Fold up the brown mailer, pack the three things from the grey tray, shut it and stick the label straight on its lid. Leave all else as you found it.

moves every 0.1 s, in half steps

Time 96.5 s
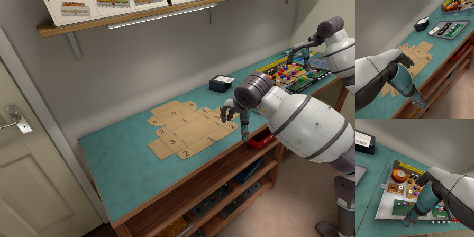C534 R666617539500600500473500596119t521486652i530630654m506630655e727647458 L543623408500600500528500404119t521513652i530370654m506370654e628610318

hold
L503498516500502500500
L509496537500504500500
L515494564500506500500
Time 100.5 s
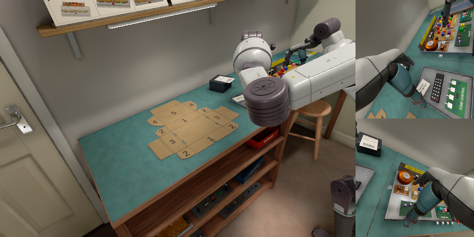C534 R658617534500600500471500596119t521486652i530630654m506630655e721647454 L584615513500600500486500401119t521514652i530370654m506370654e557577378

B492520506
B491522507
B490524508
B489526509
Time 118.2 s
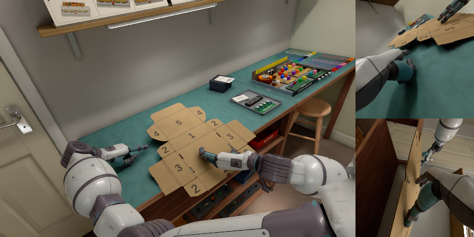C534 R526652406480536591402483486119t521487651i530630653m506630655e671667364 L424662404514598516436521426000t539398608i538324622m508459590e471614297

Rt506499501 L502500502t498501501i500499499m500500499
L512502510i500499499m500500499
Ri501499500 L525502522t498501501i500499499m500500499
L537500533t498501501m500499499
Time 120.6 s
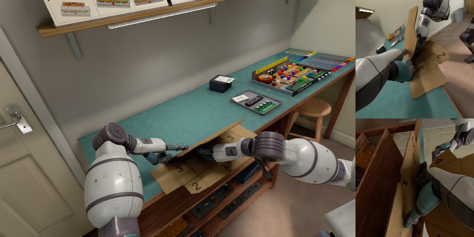C534 R525652407486561578401494488119t521485651i530624655m506630655e660666371 L466645384508600506418510444000t534400610i536322619m508455585e472618268

L501502496498500500500
Ri504488503 L487488517496500503500i502499499
L475472536495502507500i502499499
Ri503488503 L460462557494502509500i502499499
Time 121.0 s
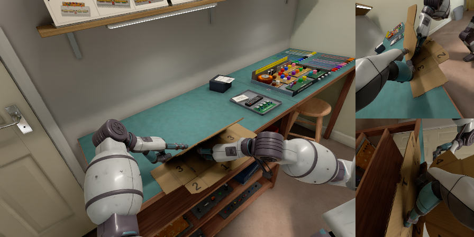C534 R525652407487561578401494488119t521486652i530623655m506630655e660666371 L465644385506600504418507443000t534400610i537320617m508455585e471616271

Ri503489502 L449466573492500510500i502499499
L443490583493500507500
Rt502501500i503490502 L441522581i501499499
L442552569501500504500i500499499
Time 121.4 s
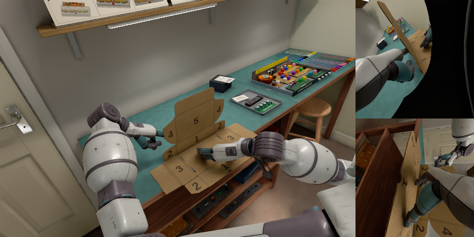C534 R525652407486561578401494488119t521486652i530623655m506630655e660666371 L453640402502600499418501443000t534400610i539320616m508455585e469612292

L441568551i499499499
L433564511i499499499
L423550473501500504500
L421530440496500511500m500499499
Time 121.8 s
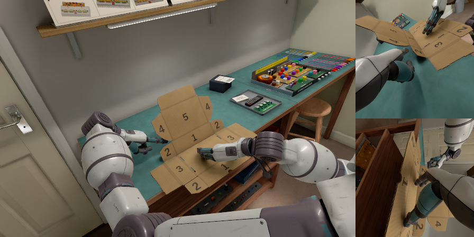C534 R525652407486561578401494488119t521486651i530623655m506630655e660666371 L439652405501600499418500443000t534400610i538319615m508455585e470611300

Ri503489502 L427512431491500516500i500499499
L443502440489500516500e480476459
L458500455491500514500
Rt502501500i503490502 L477500476494500509500
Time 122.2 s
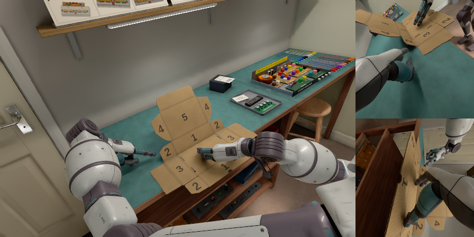C534 R525652407486561578401494488119t521486651i530622655m506630655e660667371 L426654392490599493418488444000t534400610i538318614m508454584e466606292

L492500491i500500501
hold
Rt502502500 Lm500499499
Rt502503500 Li500499499
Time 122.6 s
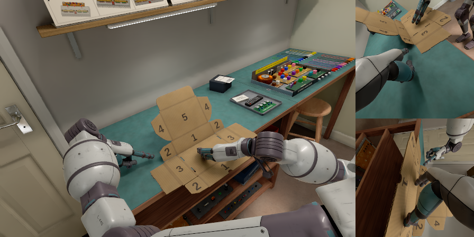C534 R525652407486561578401494488119t521487651i530622655m506630655e660667371 L425654390489599492418486444000t534400610i538319616m508454583e466606291

Rt503504501 Li500499499
Rt504504501i502490502 L499502504
Li500499499
Rt503503501 Lm500499500
Ri503490502 Li500499499
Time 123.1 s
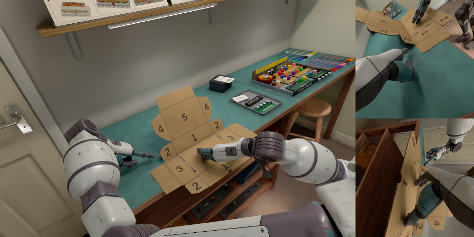C534 R525652407487561578401495488117t521489651i529622655m506630655e660667371 L425654391489599492418486444000t534400610i538318614m508453583e466606292

Lm500499499
hold
Li500499499
Li500499499m500499499
hold
Rt504503501
Rt504502500 Li500499499
Li500499499m500499499
hold
Rt504502501
Rt504502501
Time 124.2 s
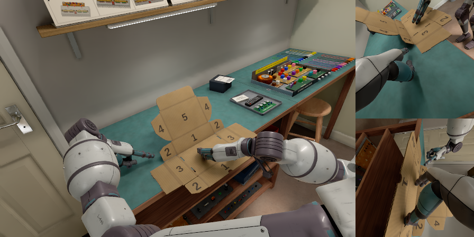C534 R525652407487561578401495488116t522490652i529622655m506630655e660666371 L425654391489599492418486444000t534400610i538318614m508450580e466606292

Ri504490502
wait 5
Rt504501500
hold
hold
Rt504502501
hold
hold
Rt504502500
Rt504501500
hold
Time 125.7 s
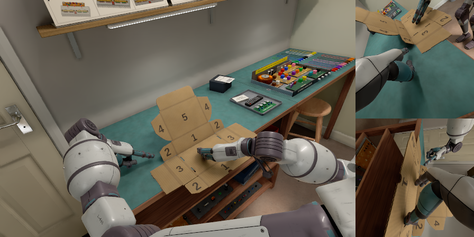C534 R525652407487561578401495488115t522490652i530622655m506630655e660666371 L425654391489599492418486444000t534400610i538318614m508450580e466606292

Rt504502500
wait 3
Rt504501501
L505502505
L518502511
L536504517498502502500
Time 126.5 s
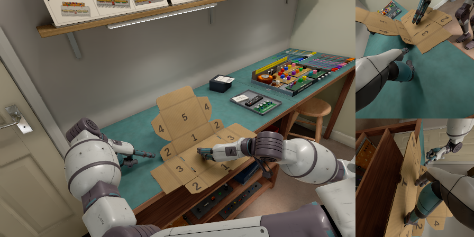C534 R525652407487561578401495488114t522491652i530621656m506630655e660667371 L427654392489599492418486444000t534400610i538318614m508450580e466607292

L552504524497502505500
L560498516
L561490488498496502500
Rt504500500 L557484458498490500500
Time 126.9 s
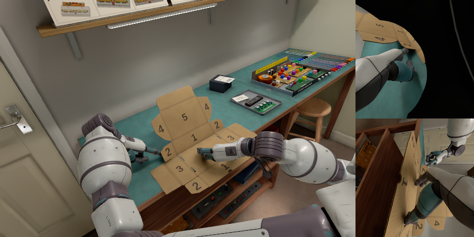C534 R525652407487561578401495488114t522491652i530621656m506630655e660667371 L438653394485598490419482444000t534400610i538318615m508450580e467610288

L558480445500486498500i501499499
L564480454500484498500
L572482471500484498500i502499499
Rt504500500 L574486493500484498500
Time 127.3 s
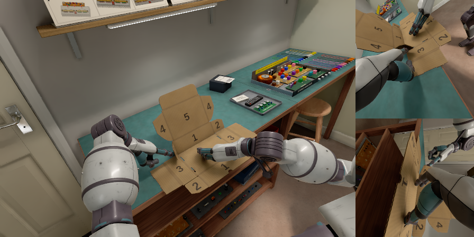C534 R525652407487561578401495488114t522491652i530621656m506630655e660666371 L452649384486598488426482435000t534400610i537319615m508450580e468612273

L571492516500484498500
L560500535502486498500
L546510548502486498500i501499499
L530518549500486498500i500499499
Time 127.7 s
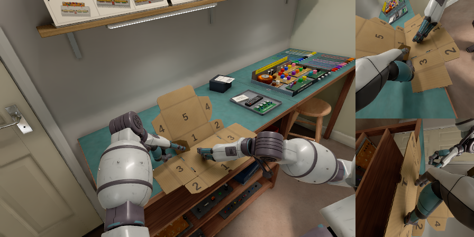C534 R525652407487561578401495488114t522491652i530621656m506630655e660666371 L464648390488598487434483427000t534400610i539319615m508450580e470616274

Rt504500500 L518522541500488498500i499499499
L506516521500492500500i498499499
L498496492
L487480464
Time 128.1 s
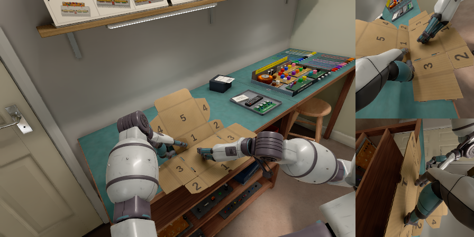C534 R525652407487561578401495488114t522491652i530621656m506630655e660667371 L467650394489598486438483423000t534400610i538318614m508450580e471618277

L467474446i499499499
L449484441i500499499
L431500453
Ri503490502 L431514461500504498500i501500500
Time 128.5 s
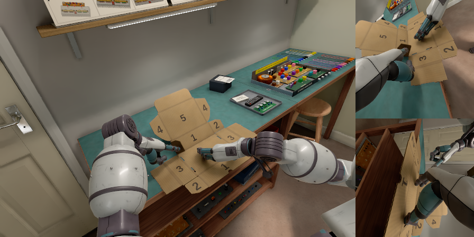C534 R525652407487561578401495488114t522491652i530621656m506630655e660666371 L457647383489599487438483423000t534400610i537318614m508450580e469613267

L449510457503514495500i501499499e493480467
L472506455507522493500i501499499
L484502460507520495500
L491504473503514495500i500501501
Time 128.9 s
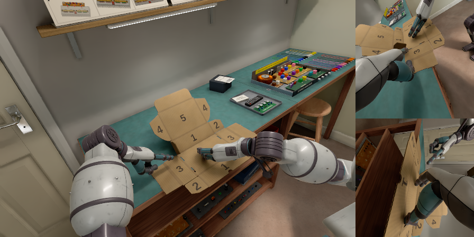C534 R525652407487561578401495488114t522491652i530621656m506630655e660666371 L450648374492599492429489431000t534400610i538318613m508450580e468610260

L493502487502508498500i500500499
Li500499499
Li500499499
hold
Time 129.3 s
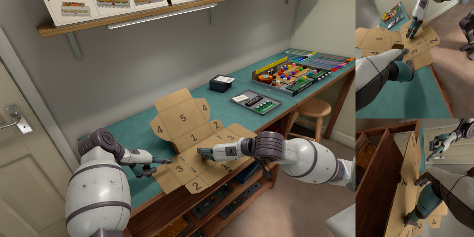C534 R525652407487561578401495488114t522491652i530621656m506630655e660666371 L449648372493600494426490433000t534400610i538319616m508450580e468610259

Li500499499
hold
R505508503 L503502495t504498497i500501501
R509496504504502497500 L514504481500496498500
R509486506502500498500 L527506464503492495500
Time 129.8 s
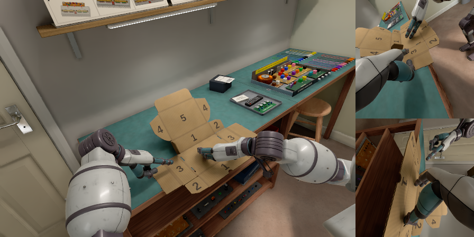C534 R525651407487561578401495488113t523491652i530619656m506630655e660666371 L450649371493600493426490433000t536399609i538321617m508450580e469610257

R502486512488494492500t501499500 L542506445505490495500i500498497
R491490516475488489500t497496500i500505499 L555510438507488493500
R486494519471486487500t496496500i498515497 L566516444510486490500
R486496519469488488500i498516496 L572522453512486489500
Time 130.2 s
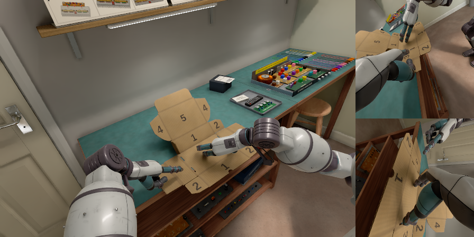C534 R524649409486571569402499481116t523487652i532618656m506630655e656664379 L462651360498600498433497426000t538398608i538322620m508450580e473607238

R488496521469488488500t498499500i498511497 L576520460514486489500
R487498519469486488500 L576520464514486487500
R487498519469486488500 L575520467512486487500e525468422
R486498519471488487500i500501500 L573522469512486489500e522460428
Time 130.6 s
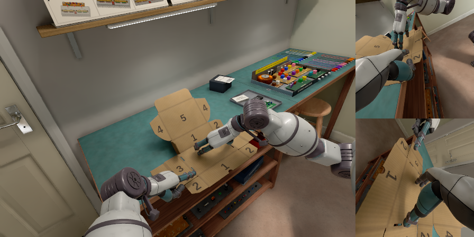C534 R522649412487584553404502473119t522486652i530629653m506630655e649659388 L476655353504600507440508420000t538398608i538322619m508450580e479602220

R486498519471488489500 L574522475514484489500
R486498519471488489500e471470551 L577526478514484489500
R486498519469488488500e478462566 L578530482516484489500
R486498521469488488500e473462557 L579532486518484490500
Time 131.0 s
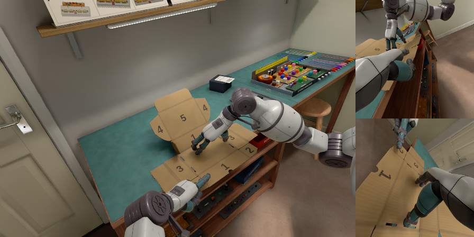C534 R519649415490594534407503463119t521486652i530630653m506630655e642653398 L492659348510598517450519415000t538398608i538322619m508450580e486600207

R486500521469488488500 L580536490518482490500
R486502519469486488500 L578534492518482490500
R484500520469486490500e467466537 L566528495515486493500
R484502520471488489500e477460547 L548520496511488496500
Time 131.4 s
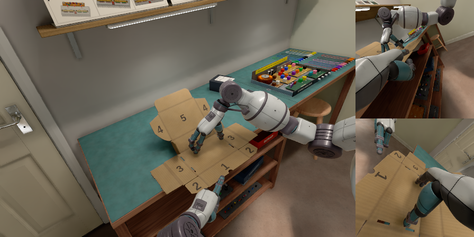C534 R516649418497600508412501452119t521486652i530630654m506630655e635647406 L510667347513594532464534413000t538398608i538322619m508450580e501609198

R493514516482492493500e492474532 L526510499507494496500
R497526507493498497500 L510504500
R500526500
R500526498
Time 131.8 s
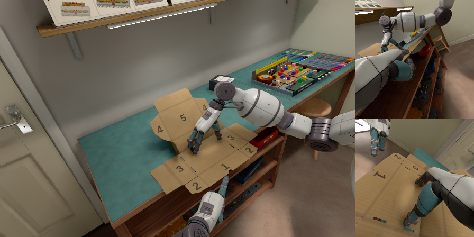C534 R515652420499600500414499449119t521486652i530630654m506630654e634644409 L514668347514593535467538413000t538398608i538322619m508450580e506611196

R500524500
hold
R500522500
Rm499501502
Rt501501500
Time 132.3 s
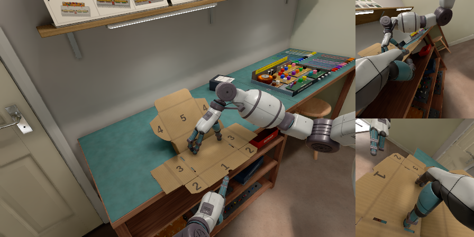C534 R515652420497600499414497449119t521486651i530630654m506630653e635644409 L514668347514593535467538414000t538398608i538322619m508450580e505611196

hold
hold
L496502501
Rt501502501
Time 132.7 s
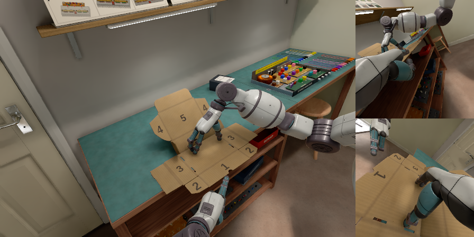C534 R515652420497600499414497449119t521485651i530630654m506630654e635644409 L514668347514593535467538414000t538398608i538322619m508450580e505611196

Rt502502501m499502502
L498502502
Rt502503500
Rt502503500
